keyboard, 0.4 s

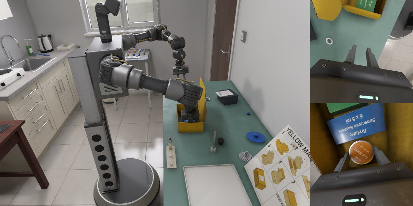R 176 809 1081, 1 98 21, 100 0 -5, 69. L 159 630 1373, 8 99 -9, -100 9 4, 30. Base. Camera 829, -3 50 87, 100 7 0

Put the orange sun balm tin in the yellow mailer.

R> s1 z10
